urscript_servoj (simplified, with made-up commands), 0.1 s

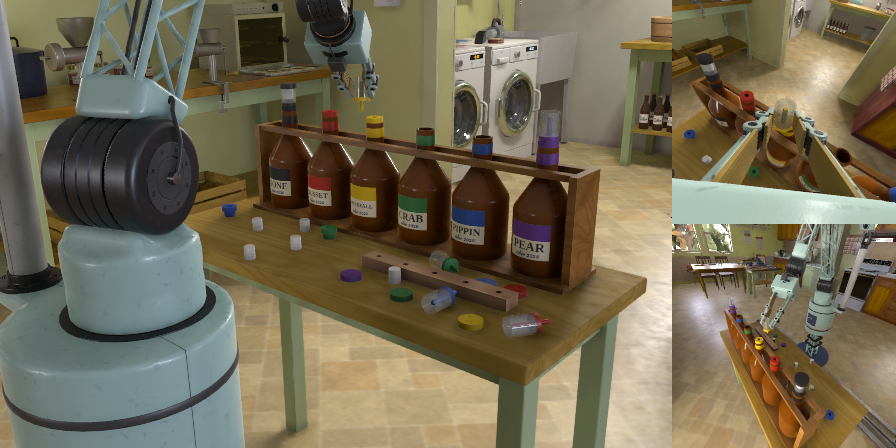R joints -20 25 123 -14 -21 8, 838 331 363, 71 36 -60, 46 -89 1, 36. Torso joints 148. Camera -403 -779 586, 68 66 -32, 69 -73 -3
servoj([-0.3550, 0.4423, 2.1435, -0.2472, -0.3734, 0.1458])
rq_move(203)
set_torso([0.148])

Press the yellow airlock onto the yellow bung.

servoj([-0.3297, 0.4988, 2.1428, -0.2261, -0.5411, 0.1212])
rq_move(217)
